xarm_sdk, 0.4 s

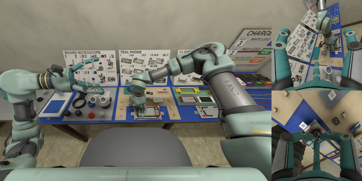R 430 -18 50, 0 0 -100, 30 -95 0, 19, tips 0 -17 132, 15 9 132, -15 8 132. L 404 169 331, 36 -90 -26, -93 -38 3, 142, tips 0 82 147, 71 -41 147, -71 -41 147. Base. Head 0 49. Camera 104 2 599, 66 0 -75, 0 -100 0
right.set_servo_cartesian([430.2, -18.3, 50.0, 179.9, 0.2, 17.3])
right.set_gripper_position(112)
right.move_thumb(0.0, -17.4, 132.0)
right.move_index(14.9, 8.6, 131.7)
right.move_middle(-15.4, 8.3, 132.2)
left.set_servo_cartesian([404.5, 169.0, 331.2, 173.9, -75.1, -61.8])
left.set_gripper_position(850)
left.move_thumb(0.0, 82.0, 146.6)
left.move_index(71.1, -41.0, 146.5)
left.move_middle(-71.1, -41.1, 146.5)
base.move(0.0, 0.0, 0.0)
head.move(-0.1, 48.7)

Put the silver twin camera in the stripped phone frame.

right.set_servo_cartesian([430.2, -17.5, 52.5, 179.8, -0.1, 16.9])
right.set_gripper_position(135)
right.move_thumb(0.0, -19.9, 132.6)
right.move_index(17.2, 9.9, 132.9)
right.move_middle(-17.4, 9.6, 132.2)
left.set_servo_cartesian([404.6, 169.0, 331.0, 174.2, -75.1, -62.1])
base.move(-0.1, 0.1, 0.0)
head.move(-0.2, 48.6)
